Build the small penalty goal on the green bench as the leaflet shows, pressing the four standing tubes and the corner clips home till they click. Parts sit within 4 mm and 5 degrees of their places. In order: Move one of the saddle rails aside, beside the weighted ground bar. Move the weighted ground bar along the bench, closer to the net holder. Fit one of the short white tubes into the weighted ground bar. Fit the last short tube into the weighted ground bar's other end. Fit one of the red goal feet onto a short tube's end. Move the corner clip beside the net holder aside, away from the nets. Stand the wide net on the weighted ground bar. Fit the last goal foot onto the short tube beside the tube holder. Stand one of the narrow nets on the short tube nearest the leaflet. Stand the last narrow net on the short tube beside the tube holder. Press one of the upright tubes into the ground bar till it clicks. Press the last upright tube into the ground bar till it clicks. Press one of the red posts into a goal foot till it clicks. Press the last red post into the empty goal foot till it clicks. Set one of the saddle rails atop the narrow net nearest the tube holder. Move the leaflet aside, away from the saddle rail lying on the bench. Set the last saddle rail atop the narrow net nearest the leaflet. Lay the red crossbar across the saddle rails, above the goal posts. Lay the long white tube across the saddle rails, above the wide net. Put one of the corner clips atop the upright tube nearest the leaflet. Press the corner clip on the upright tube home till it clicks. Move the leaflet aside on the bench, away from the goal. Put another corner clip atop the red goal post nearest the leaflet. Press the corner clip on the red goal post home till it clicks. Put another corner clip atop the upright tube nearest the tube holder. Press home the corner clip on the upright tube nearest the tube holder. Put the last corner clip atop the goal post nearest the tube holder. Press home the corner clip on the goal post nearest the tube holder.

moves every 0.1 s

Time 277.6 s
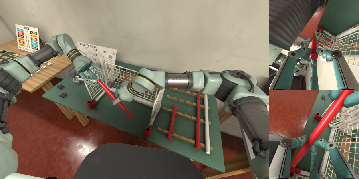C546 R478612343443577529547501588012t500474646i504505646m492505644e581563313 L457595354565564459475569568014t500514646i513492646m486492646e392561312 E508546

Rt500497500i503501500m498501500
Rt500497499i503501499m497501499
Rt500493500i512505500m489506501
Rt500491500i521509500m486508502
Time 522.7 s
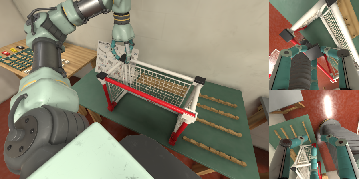C547 R626557248500600499405500470041t500471647i525515647m475514646e631525183 L492571366500600500556500583042t500528646i526485646m475485646e427535351 E541547

L560498448500463500500
L560499448500463500500
L560498448500462500500
L559498448499462499500
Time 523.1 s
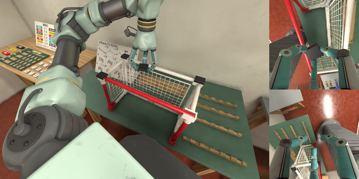C547 R625557248500600499405500470041t500471647i525515647m475514646e631525183 L513571348499600501515500599042t500528646i526485646m475485646e448536358 E541547

L559498448499462499500e576504505
L558498448499463499500e577503499
L558498449500465499500e577497492
L556499451500471499500
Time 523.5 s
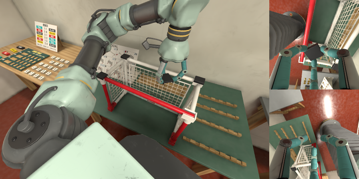C547 R625557248500600499405500470041t500471647i525515647m475514646e630525183 L534571330500600500471500596042t500528646i526485646m475485646e475537358 E541547

L547501457500490499500
L535504465499512500500
L521505477500531500500
L510506486500542499500
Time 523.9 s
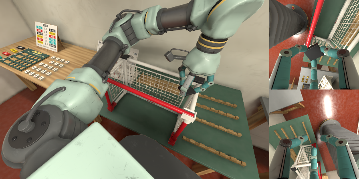C547 R625557248500600500405500470041t500471647i525515647m475514646e630525183 L548572318500600500469500595042t500528646i526485646m475485646e493536353 E541547

L504506492500547499500
L502506493499548499500
L503506493499548500500
L504506492499547500500
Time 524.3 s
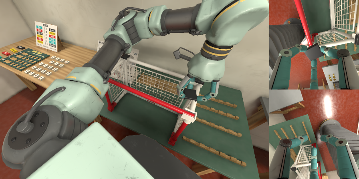C547 R625557248500600500405500470041t500471647i525515647m475514646e630525183 L551574314500600500531500595042t500528646i526485646m475485646e495534352 E541547

L504506492500548499500
L503506492500548499500
L502506493500548499500e505498497
L502506493500547500500i481507493e506498497
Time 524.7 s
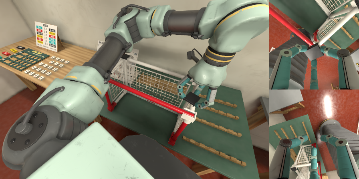C547 R625557248500600500405500470041t500471647i525515647m475514646e630525183 L552577312500600500579500562042t500528646i526485646m475485646e496532351 E541547

L502506493500547500500e506498497
L503505493500548500500e505496497
L503506492500548500500
L503506492500548500500
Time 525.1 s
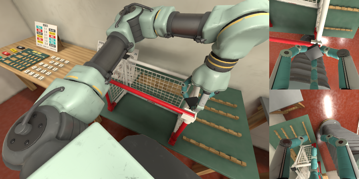C547 R625557248500600500405500470041t500471647i525515647m475514646e630525183 L554579309500600500600500508043t500528646i526484646m474485646e498531350 E541547

L503506492500547500500
L502507493499544499500
L501516495499533499500t500490497m518507494
L500524497500520500500
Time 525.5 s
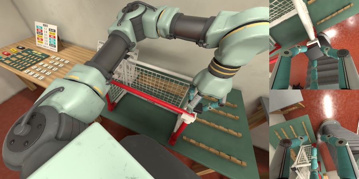C547 R625557248500600500405500470041t500471647i525515647m475514646e630525183 L555582307500600500592500461043t500528646i526484646m474485646e500530349 E541547

L499521499500509500500
hold
Lm519507493
hold
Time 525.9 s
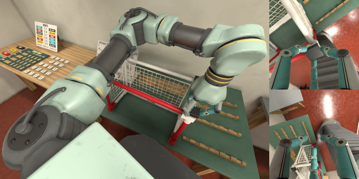C547 R625557248500600499405500470041t500471647i525515647m475514646e630525183 L556588306499600500586500449043t500527646i525484646m474485647e500533350 E541547

hold
hold
hold
L497500500
hold
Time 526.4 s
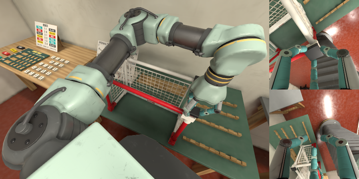C547 R625557248500600500405500470041t500471647i525515647m475514646e630525183 L556588307500600500586500450043t500527646i525484646m474484647e500533350 E541547

hold
hold
L497502500501500501500i482509493m520507493
L497505501502501501500
L497506500
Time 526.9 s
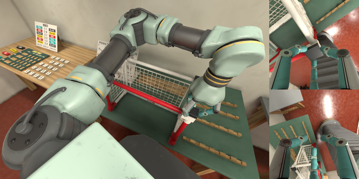C547 R625557248500600500405500470041t500471647i525515647m475514646e630525183 L555589307499600501586501449043t500527646i526484646m474484647e501533350 E541547

L498506500
L498505500501500500500
L498505500
hold
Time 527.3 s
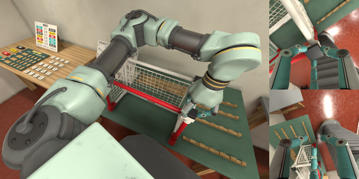C547 R625557248500600500405500470041t500471647i525515647m475514646e630525183 L555592307499600502586502449043t500528646i526484646m475484647e501534350 E541547

hold
hold
hold
hold
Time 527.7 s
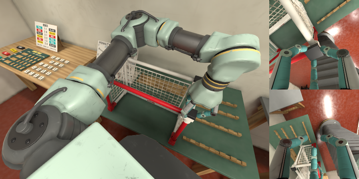C547 R625557248500600500405500470041t500471647i525515647m475514646e630525183 L555592307499600502586502449043t500528646i526484646m475484647e501534350 E541547

hold
Lt500493498i485506495m514506495
Lt500498500i495502499m505502499
Lt500501500i501500500m499500500
Lt500502500i502499500m498499500
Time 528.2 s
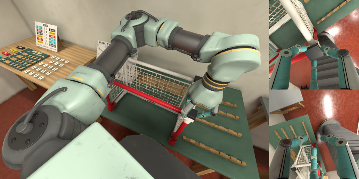C547 R625557248500600500405500470041t500471647i525515647m475514646e630525183 L555592307499600502586502449046t500529646i528484647m473484647e501534350 E541547

Lt500503500i502499500m498498500
Lt500503500i502498500m498498500
hold
Lt500502500i501500500m498499500
Lt500502500m499500500
Lt500502500
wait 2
L498498500
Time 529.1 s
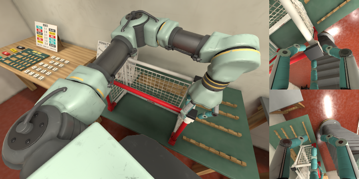C547 R625557248500600500405500470041t500471647i525515647m475514646e630525183 L555592307498600502586502449053t500534646i530482647m470482647e501534350 E541547

L498491500
L497484501
L491484504
L483489508
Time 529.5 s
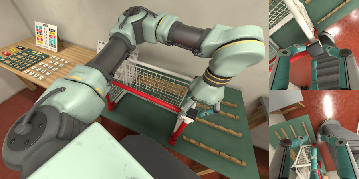C547 R625557248500600500405500470041t500471647i525515647m475514646e630525183 L553588308499600502586502449053t500534646i530482647m470482647e500532350 E541547

L479497510
L480501511
L486503507
hold
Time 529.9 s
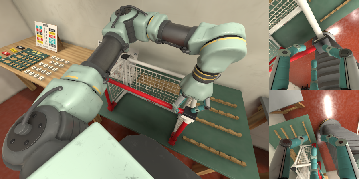C547 R625557248500600500405500470041t500471647i525515647m475514646e630525183 L548588311499600502586502449053t500534646i530482647m470482647e493532352 E541547

hold
hold
hold
hold
L498501500
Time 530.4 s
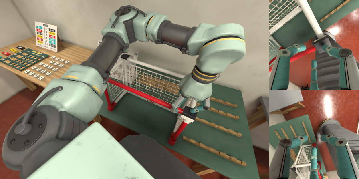C547 R625557248500600500405500470041t500471647i525515647m475514646e630525183 L548589311498600502586502449053t500534646i530482647m470482647e493532353 E541547

L498503501
L498505501
L497505500t500501501
L497507500
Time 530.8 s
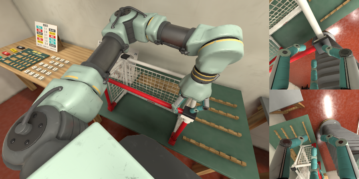C547 R625557248500600500405500470041t500471647i525515647m475514646e630525183 L548589311499600502586502449053t500533646i530482647m470482647e493533353 E541547

L497509501t500502501
L497511501t500503502
L497512501t500504502
L496513501t500505502
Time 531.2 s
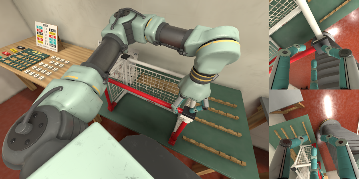C547 R625557248500600500405500470041t500471647i525515647m475514646e631525184 L548590311501600501586500449051t500532645i530482647m470482647e492534354 E541547

L498499501500500501500t500506503
L498499501501500502500t500507503
Lt500507503
L499501499
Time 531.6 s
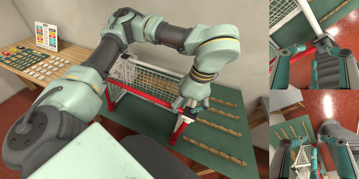C547 R625557248500600499405500470041t500471647i525515647m475514646e630525183 L548589311501600501586500449054t500536647i530482647m470482647e492533353 E541547

hold
hold
hold
hold
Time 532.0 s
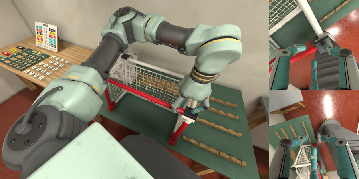C547 R625557248500600500405500470041t500471647i525515647m475514646e630525183 L548589311500600502586500449055t500537647i530482647m470482647e492533353 E541547

Lt500502500
Lt500501500
L497502500500500502500
L497502501
L496503501
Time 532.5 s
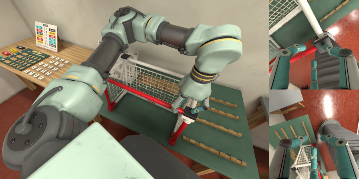C547 R625557248500600500405500470041t500471647i525515647m475514646e630525183 L548589311500600501586501449055t500536647i530482647m470482647e492533353 E541547

L496504501501499501500t500500501
L496504501t500500501
Lt500500501
Lt500501500
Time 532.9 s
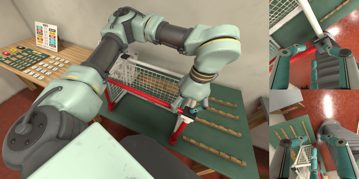C547 R625557248500600500405500470041t500471647i525515647m475514646e630525184 L547589312500600502586501449054t500535647i530482647m470482647e492533354 E541547

hold
hold
hold
L497491500t500509501i506497500m493497500
L495477499t500510501
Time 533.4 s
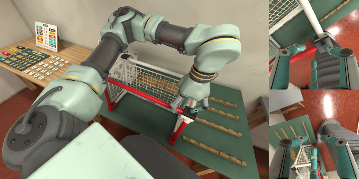C547 R625557248500600500405500470041t500471647i525515647m475514646e630525183 L547588311499600502586502449061t500540647i532481647m467481647e492533353 E541547

L484461493t500508500
L471451485t500501500
L458448479t500498500i501499500
L454450477
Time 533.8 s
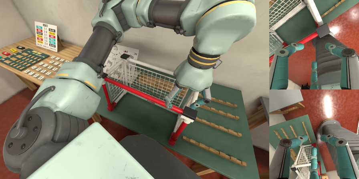C547 R625557247500600500405500470041t500471647i525515647m475514646e630525183 L537572306499600502586502449068t500543647i536479647m464479647e487523352 E541547

L458459480
L467469484
L481482491
L491491496
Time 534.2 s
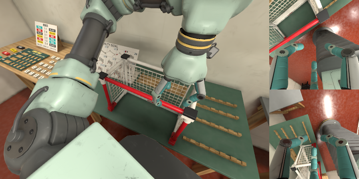C547 R625557248500600500405500470041t500471647i525515647m475514646e631525183 L527562301499600502586502449068t500542647i536479647m463479647e481515350 E541547

hold
hold
hold
hold
hold
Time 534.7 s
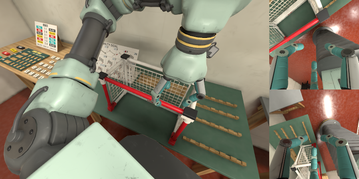C547 R625557248500600499405500470041t500471647i525515647m475514646e630525183 L527562301499600502586502449068t500542647i536479647m463479647e480515350 E541547

hold
hold
hold
hold
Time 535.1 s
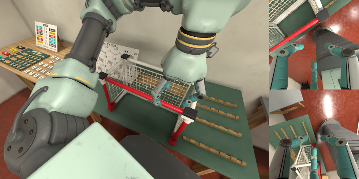C547 R625557248500600500405500470041t500471647i525515647m475514646e630525183 L527562301499600502586502449068t500542647i536479647m463479647e481515350 E541547

hold
hold
hold
hold
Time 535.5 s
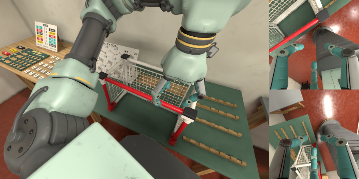C547 R625557248500600500405500470041t500471647i525515647m475514646e630525183 L527562301499600502586502449068t500542647i536479647m463479647e481515350 E541547

done
